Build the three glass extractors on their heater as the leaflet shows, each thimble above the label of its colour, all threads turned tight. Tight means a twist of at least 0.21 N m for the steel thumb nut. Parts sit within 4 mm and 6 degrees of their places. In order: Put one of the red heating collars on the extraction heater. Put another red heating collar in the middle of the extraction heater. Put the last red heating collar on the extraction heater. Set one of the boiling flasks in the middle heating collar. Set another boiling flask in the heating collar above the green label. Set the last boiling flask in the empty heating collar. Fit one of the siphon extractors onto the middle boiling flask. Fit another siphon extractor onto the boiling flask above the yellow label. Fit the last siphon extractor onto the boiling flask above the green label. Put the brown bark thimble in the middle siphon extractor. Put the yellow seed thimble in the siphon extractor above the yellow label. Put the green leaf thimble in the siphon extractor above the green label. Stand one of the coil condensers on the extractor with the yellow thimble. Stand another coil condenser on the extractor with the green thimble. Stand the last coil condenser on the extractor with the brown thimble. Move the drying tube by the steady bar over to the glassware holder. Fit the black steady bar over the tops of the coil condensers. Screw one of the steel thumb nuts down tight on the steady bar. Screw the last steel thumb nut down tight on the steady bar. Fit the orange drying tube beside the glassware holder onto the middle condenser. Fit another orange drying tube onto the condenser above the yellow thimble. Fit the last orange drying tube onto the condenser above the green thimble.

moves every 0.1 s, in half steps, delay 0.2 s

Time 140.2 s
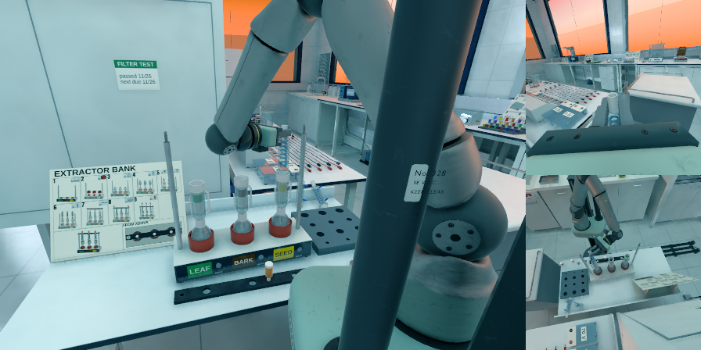C521 R519541441569507572572499430017e524469359

hold
R500500500
R500502500500502500527
hold
R500500500
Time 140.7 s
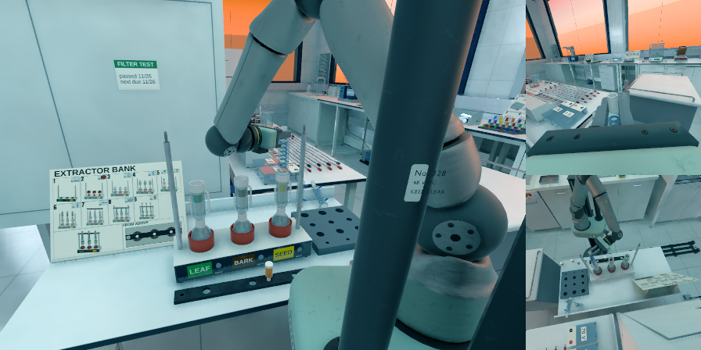C521 R519541441569507572572500430017e524470360

hold
hold
hold
R482494482500498500500
R465484465500496500500
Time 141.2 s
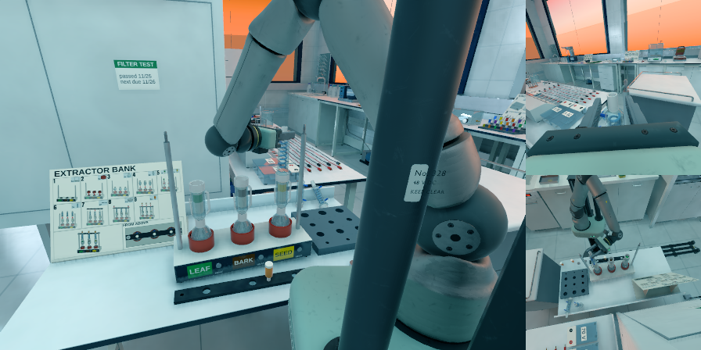C521 R519542441570507571571500430044e524470360

R467468467500494500500
R484454487499492501500
R511440514497488503500
R530434538494488506500
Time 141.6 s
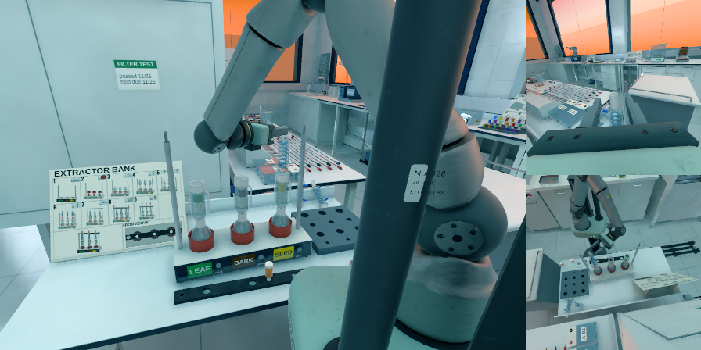C521 R513536435567508574574500432044e525468356

R548446565484492513500
R554466585475496520500
R555490598465502530500
R552512603456508535500
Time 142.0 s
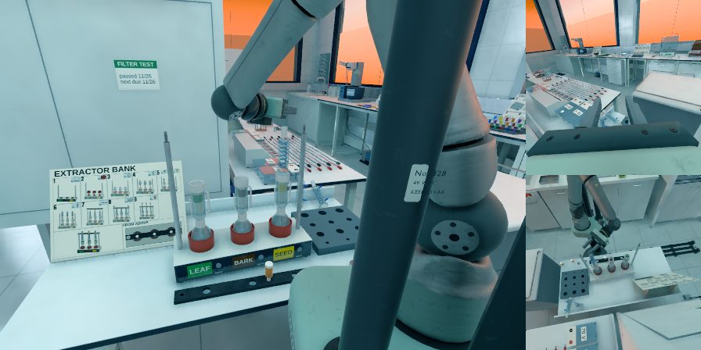C521 R520524446561519577578500438044e538461352

R548530605455512540500
R544540603455512542500
R541546600453512544500
R540550599456510544500
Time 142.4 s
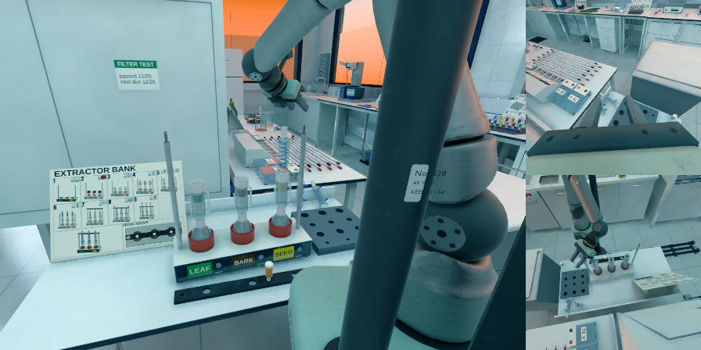C521 R532528468556558560574500432044e545461360

R538560598462502538500
R540570591467492533500
R537582582475482525500
R535590575480472520500
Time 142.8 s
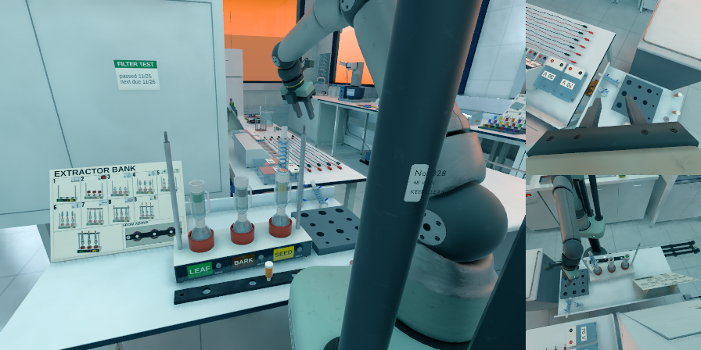C521 R541539490536586535571499429044e547470382

R534600568486464511500
R534608562494458506500
R528612554499452501500
R528612548503448500500
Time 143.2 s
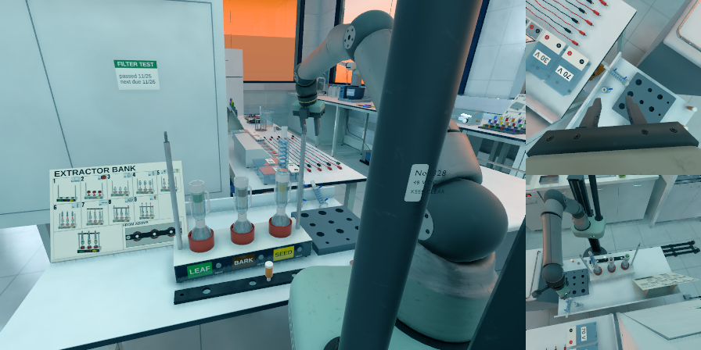C521 R550561507517594530587500451044e558486404

R527614547506448500500
R527616544506448500500
R525614545506446500500
R525610542506448500500
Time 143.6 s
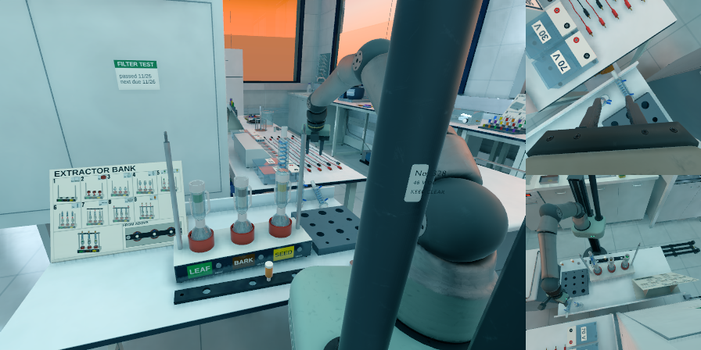C521 R556582517506593536599500483044e565495411

R521594535504458501500
R516576527504466501500
R510552518503476500500
R507532510501486501500
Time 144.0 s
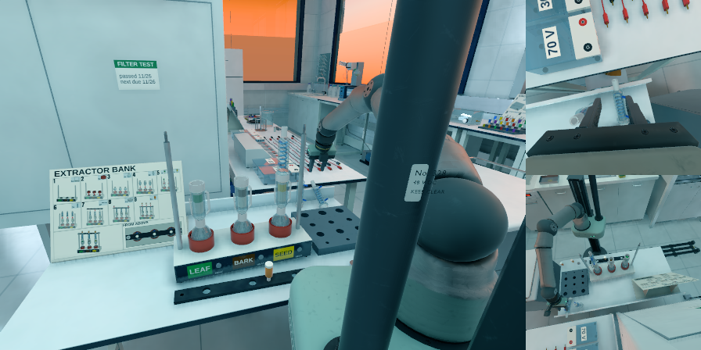C521 R561604526493592539598500518044e577512420

R500516503
R500506500500498500500
hold
hold
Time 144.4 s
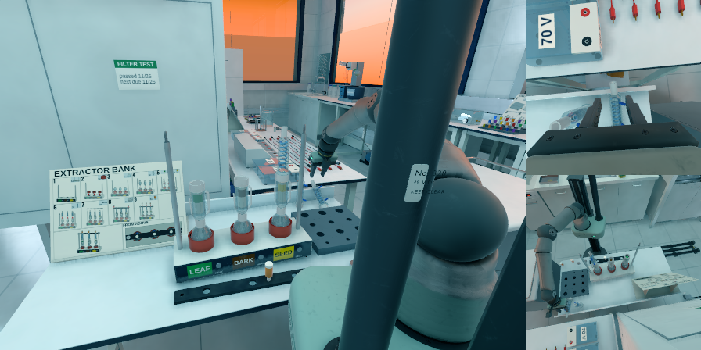C521 R562609528489591539596500527044e581520423

hold
R497528511
R496554524
R494564528
R493554524
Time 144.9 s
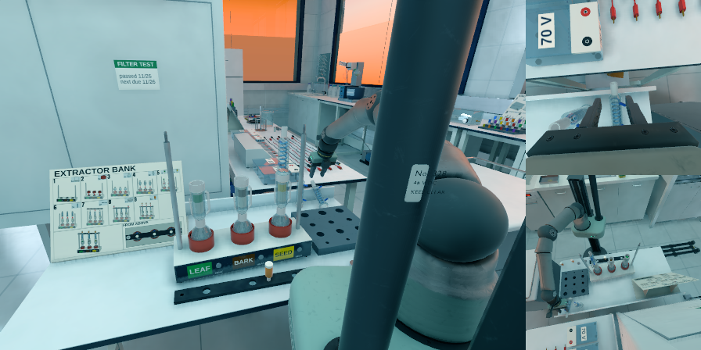C521 R562612529489591539596500527044e581523424

R494542517
R496528513
R499512507
hold
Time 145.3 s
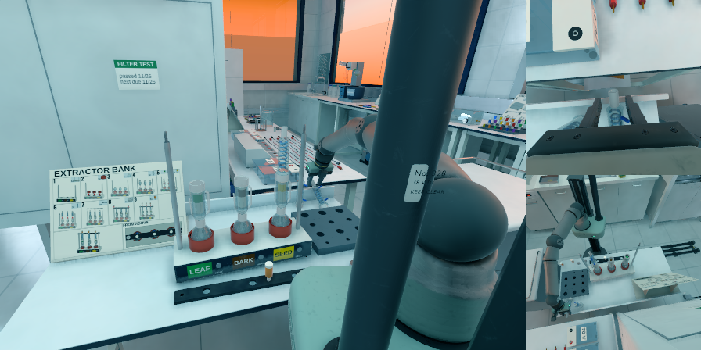C521 R561624534489591539596500528044e577539427

hold
R500500500
R500500500500500500460
R500500500500498500460
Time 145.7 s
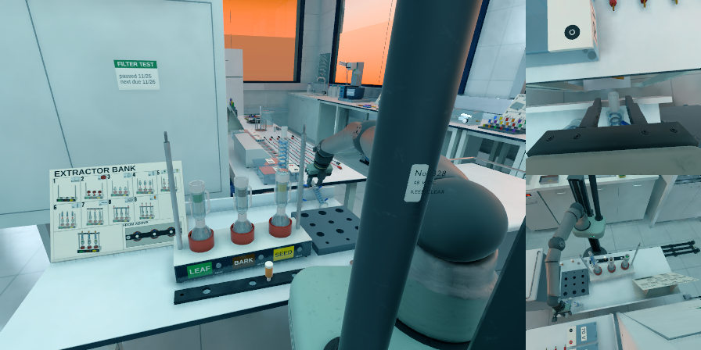C521 R561626535489591539596500527044e576542427

R500500500500500500465
R500500500500500500500
hold
hold
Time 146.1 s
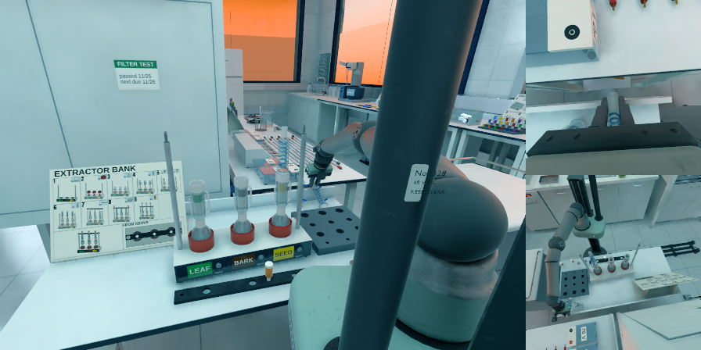C521 R561626535489591539596500528018e576542427

hold
R500498500
R500480500
R500460500
R501446499
R501438496
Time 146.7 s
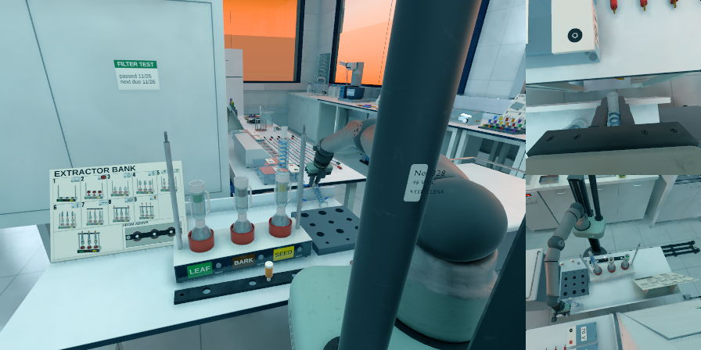C521 R560623535489591539596500528018e577540427

R501424479500502500500
R504410459
R509406438500504500500e531374455
R511410424501504501500e531370441
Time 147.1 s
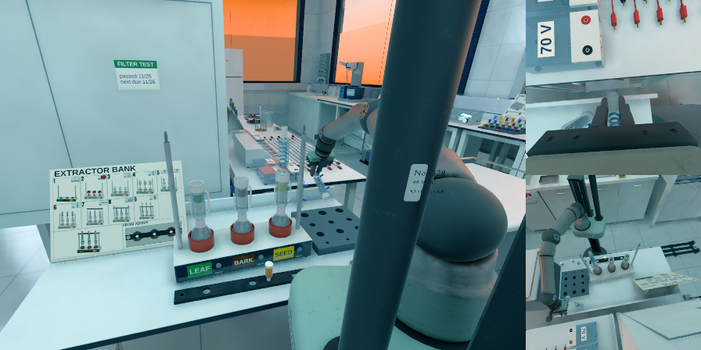C521 R561605530489591540596500527018e580520423

R513412417501504501500e521376431
R513412414500506500500e514386426
R511412415500506500500e509396421
R511412415501504501500
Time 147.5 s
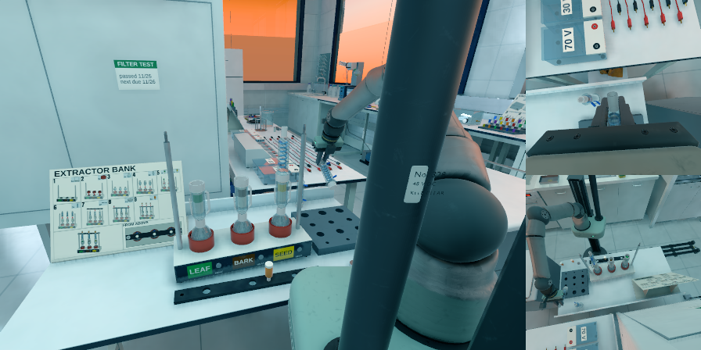C521 R563588515490590542597500524018e584499412

R511414415501504501500
R511412415500506500500
R511412415500506500500
R511412415503504500500
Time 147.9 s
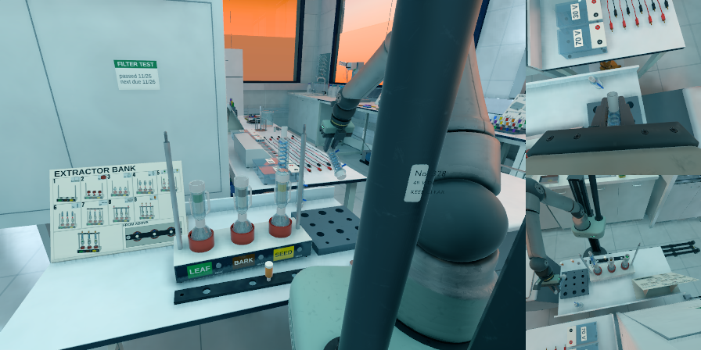C521 R566568496491589545598500520018e585477393

R510412417503504500500
R507412417501504501500
R500414415504500501500
R493414414506494500500
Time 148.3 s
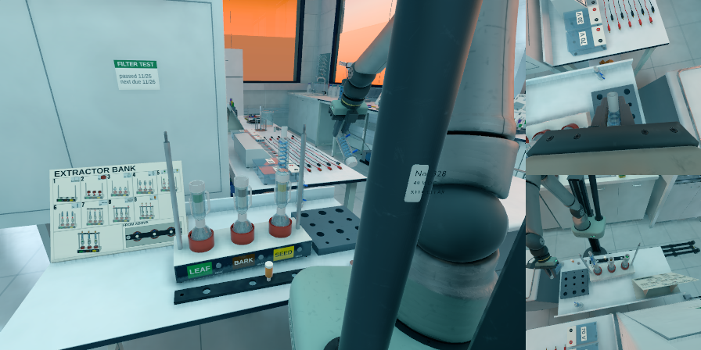C521 R568549477493588547599500516018e583462371

R479416417508486503500
R462420419513480504500
R443428426517470506500
R425438433518460507500
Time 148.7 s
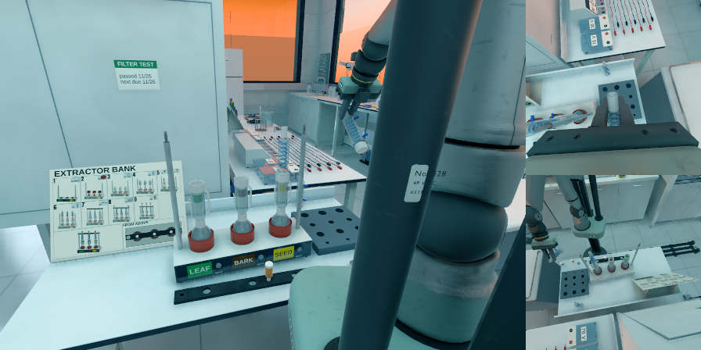C521 R564529456487584553597500524018e568453338

R410450446521452510500
R395458452524444513500
R388466456524440518500
R385472459521440521500
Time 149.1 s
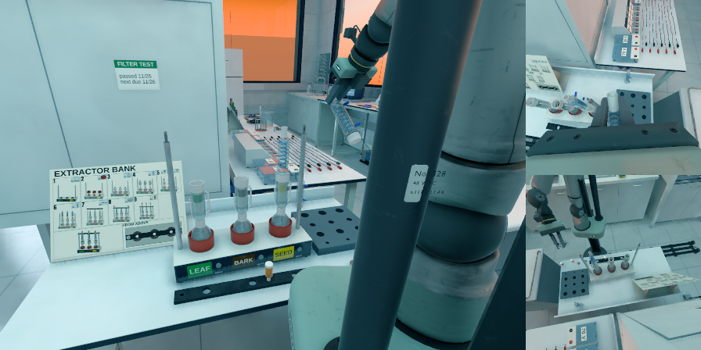C521 R548518445466575558586500550018e560454324

R384472457520438523500
R381472455517436525500
R383472453514438528500
R385472453513438530500
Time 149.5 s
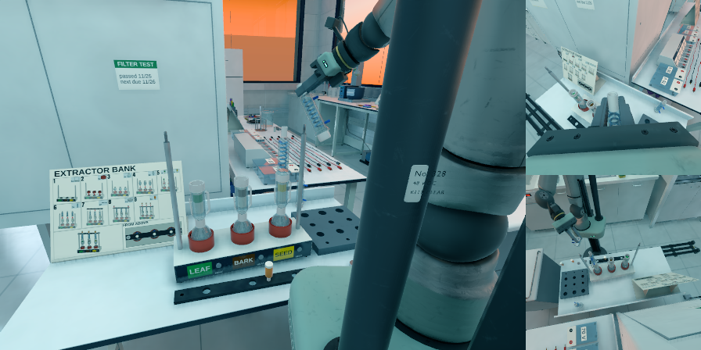C521 R523512435432558545555500583018e563454320

R388472450510438530500
R391476450506438531500
R394482453501436530500
R398492460499436527500
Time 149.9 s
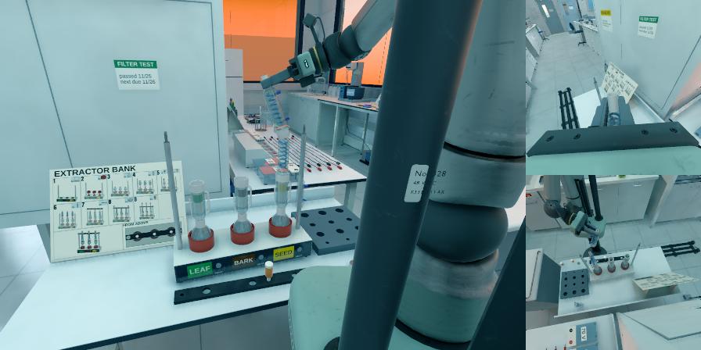C521 R495506422407535506507500600018e567453336

R402506467494436525500
R408520473491436523500e494550661
R415534483492436520500e480572670
R425548493492434517500
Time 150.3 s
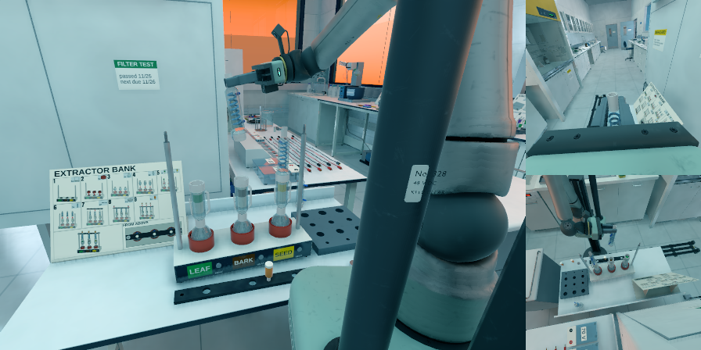C521 R476507415408520465465501594018e567457358

R428566501492436511500
R436576510493442507500
R455574508494454506500
R470564507497468503500
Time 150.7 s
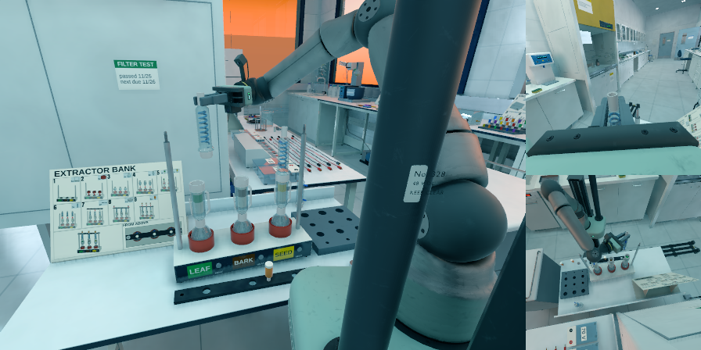C521 R460519414435508424424501565018e558477394

R484546504499482501500
R493530501
R497512500500498500500
R500502500
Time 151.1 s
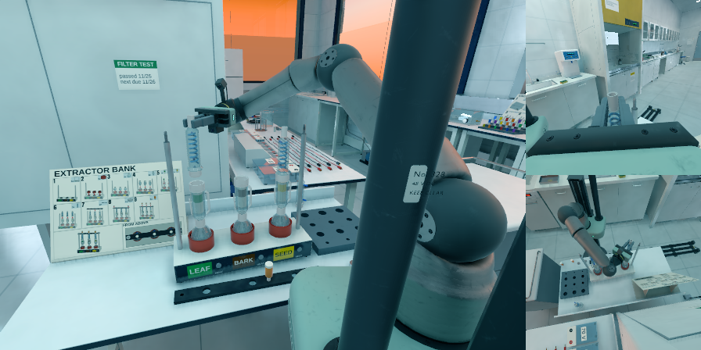C521 R454532415453505412412500547018e544498409

R500500500
hold
hold
hold
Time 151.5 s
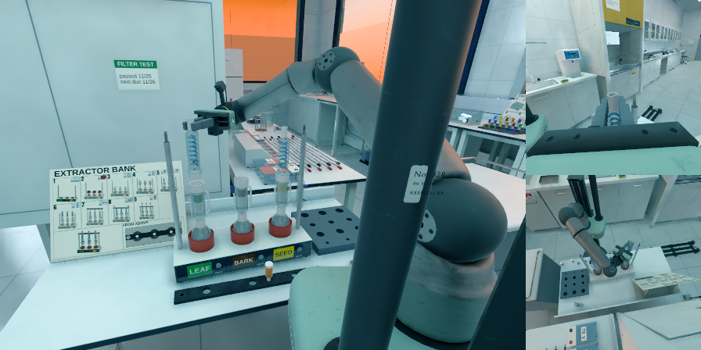C521 R454533415453505412412500547018e543499409

R500500500
R500504500500498500500
R500506500500496500500
R500506500500496500500
R501508499500496500500
R501510499
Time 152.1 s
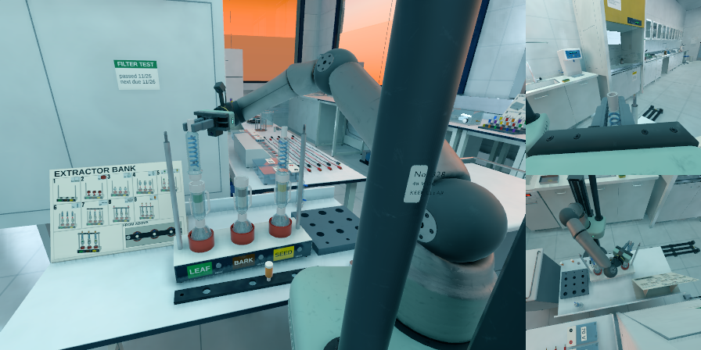C521 R454534415455505411411500545018e543500410

R500510500
R500510500
R500510500
R500510500
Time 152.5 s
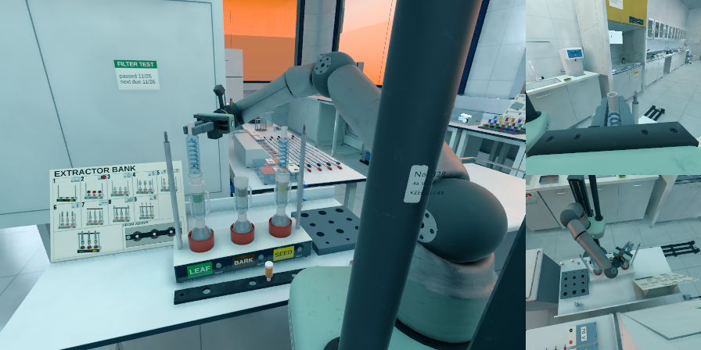C521 R454536415456505410410500544018e542501410

R500510500
R500510500
R500510500
R500510500
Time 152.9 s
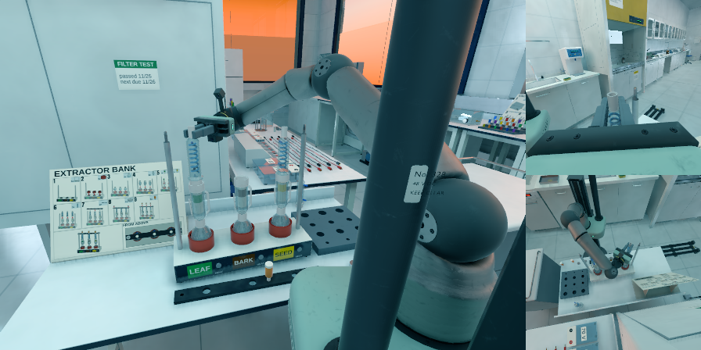C521 R454538415456505410410500544018e542502411

R499512499
R499512499
R500508500
hold
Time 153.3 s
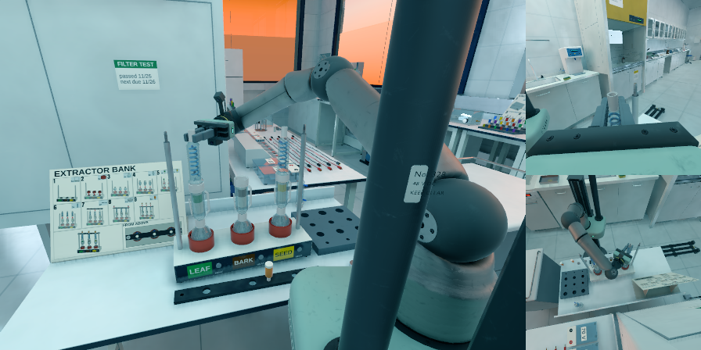C521 R454541415456505410410500544018e542504411

hold
hold
R500500500500500500526
hold
hold
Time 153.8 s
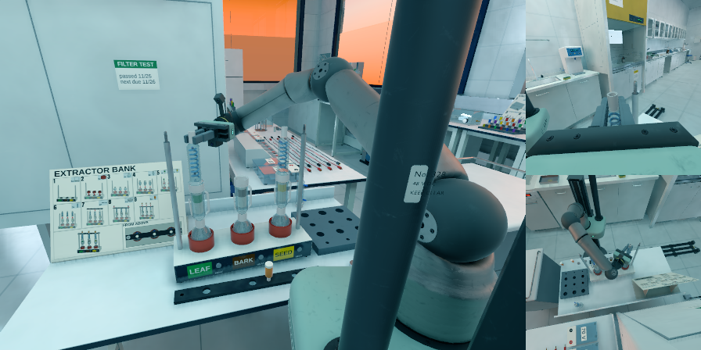C521 R454542415456505410410500544018e542504412

hold
hold
hold
R511498523
R527496550504504499500
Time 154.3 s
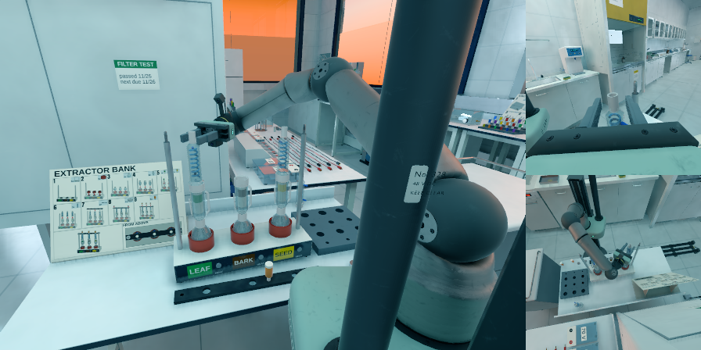C521 R454541415456505410410500544044e542504412

R542492574510512496500
R552488586514518492500e530488501
R558486589523530483500
R561486583530542476500
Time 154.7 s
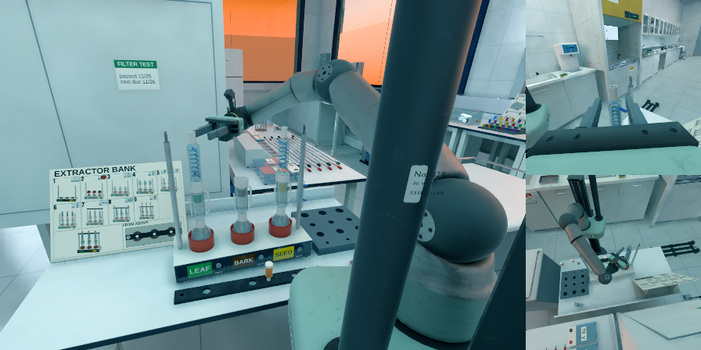C521 R461540428451511414413500550044e545505413

R566490581530548476500
R568502585525550475500
R571514585521554473500
R575522583517556475500
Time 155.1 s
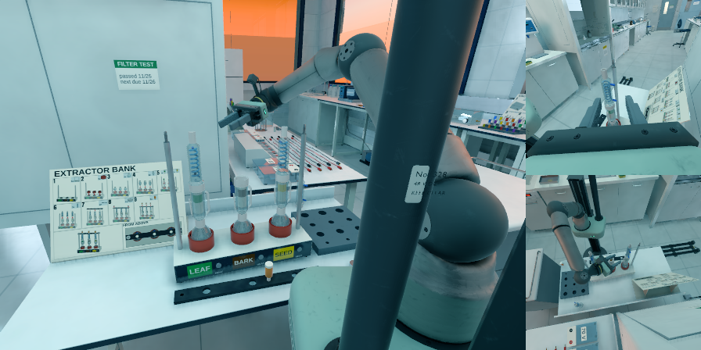C521 R477538449429540442437501578044e558489406

R578534586511556477500
R578546586507558479500
R578552581504558482500
R578556578504556482500e508486486
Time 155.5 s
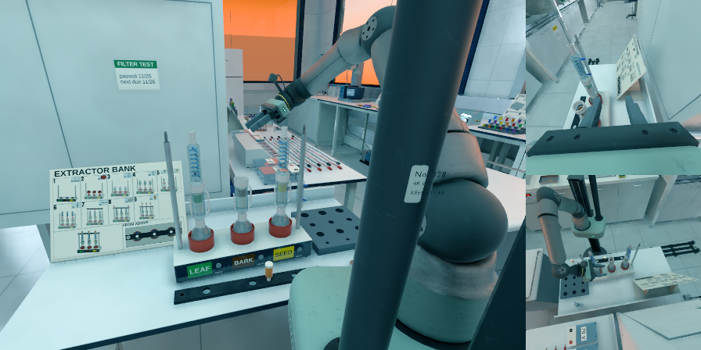C521 R491544466421555475471501596044e564482400

R578564578501556479500e499492493
R576566574497554477500e493498499
R581570569496554476500
R579574568493554473500
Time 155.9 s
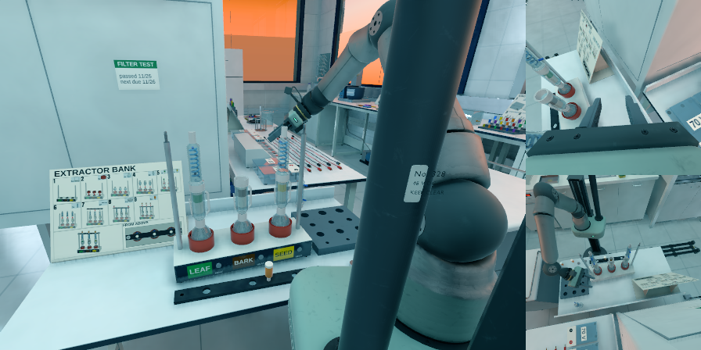C521 R509557483427567510514501599044e567479397

R576574562489554472500
R576578559484552473500
R575578555482550473500
R571574551480548475500
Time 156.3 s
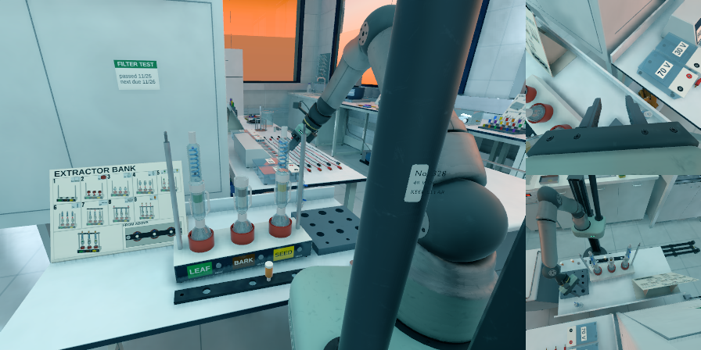C521 R527573497450581530552501585044e563481400

R557562542483542480500
R544550533484532484500
R528534520489522489500
R517522511494512494500
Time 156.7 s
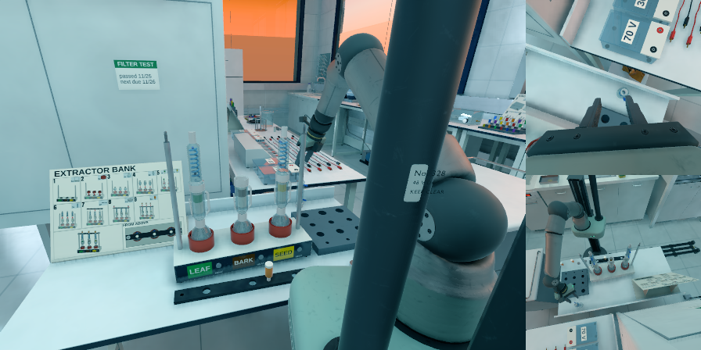C521 R542588508475592531578500563044e554493408

R507510504497506497500
hold
hold
hold
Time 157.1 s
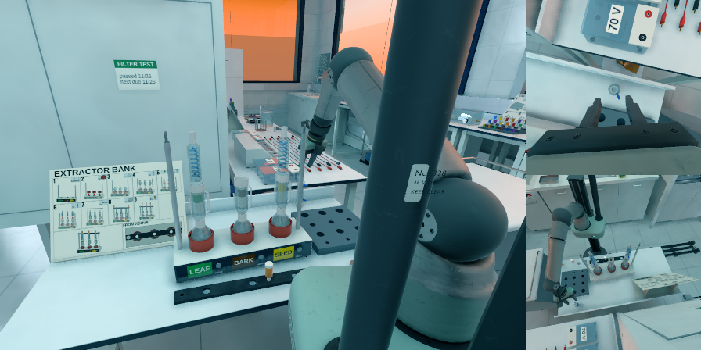C521 R545592510481594528583500556044e551499411

hold
R499510507492488494500
R494522514484478490500
R493540518483474486500
R492548517486476486500
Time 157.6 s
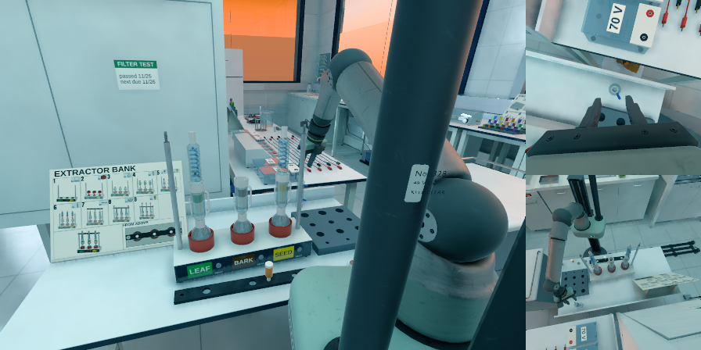C521 R545592511482595525581500559044e551501413

R490552513492484492500
R493552507
R496538504
R496526504500500500500
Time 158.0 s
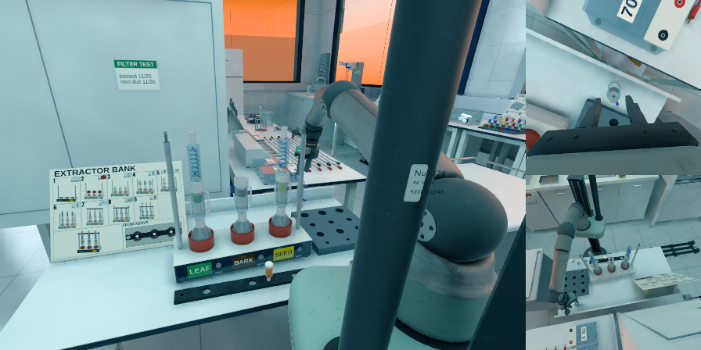C521 R543603514487598512570500572044e551518420

R499514501
hold
hold
hold
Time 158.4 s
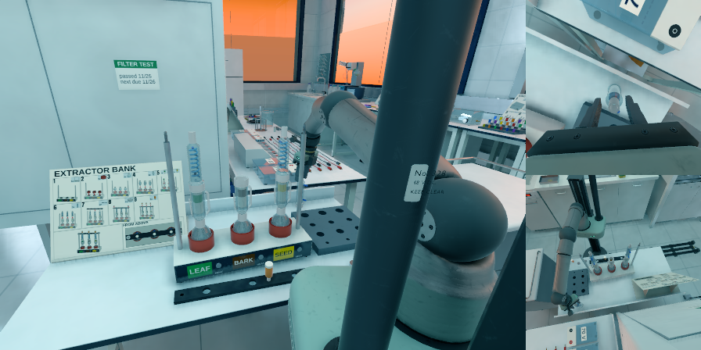C521 R542609515487598512569500572044e551523422

R499500501500500500460
R500500500500500500460
R500500500500500500474
hold
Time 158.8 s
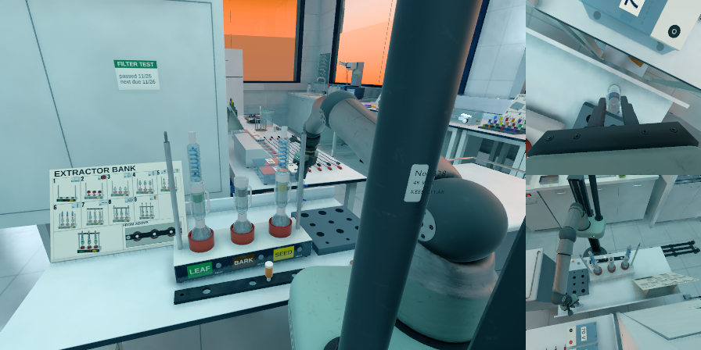C521 R542609515487598512570500572017e551523422

R500496500
R500480500
R500458500e492484494
R499442499e494474492
R494432494500494500500e497466489
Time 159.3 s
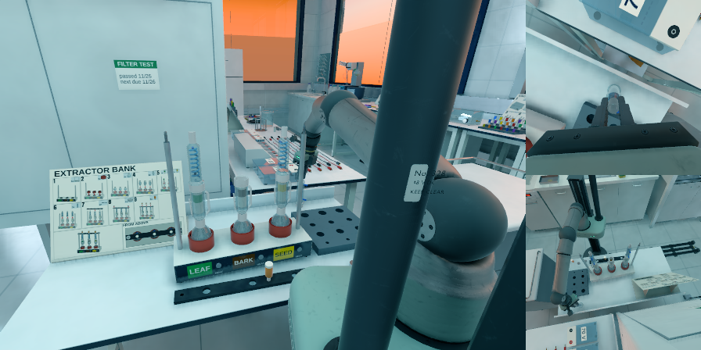C521 R542607515487598512570500572017e551522422

R486416480500478500500e496446479
R472404463500462500500
R460398446500448500500
R456402436499438499500
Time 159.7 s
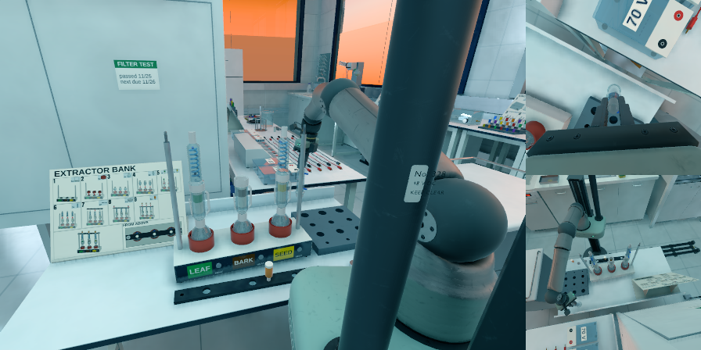C521 R541592513486598511564500577017e549513418

R452404429499432499500
R451406428500430500500
R452410426500432500500
R451414422499432501500
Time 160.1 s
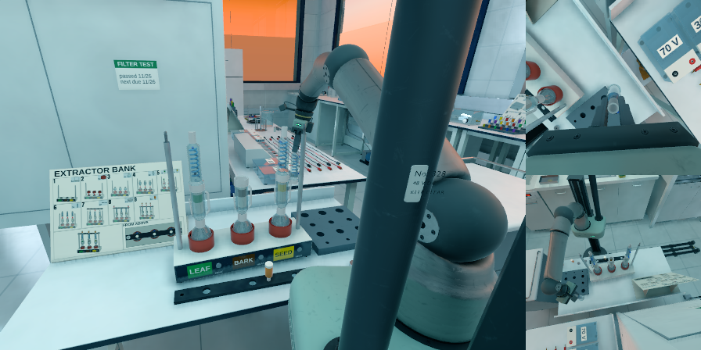C521 R531570500483599504524500597017e548496408

R449422421497430500500
R449426418499430499500
R448432414500430500500
R448438411499432501500e492458446
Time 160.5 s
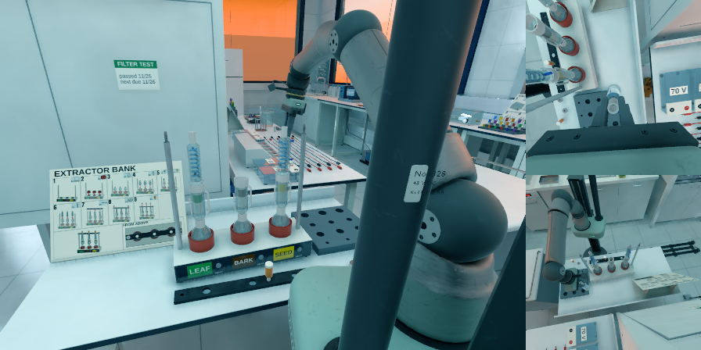C521 R521551483483598495472500596017e548483398

R446444409499432501500e489464446
R445452408500430500500
R442460405500432500500
R439468405499432499500
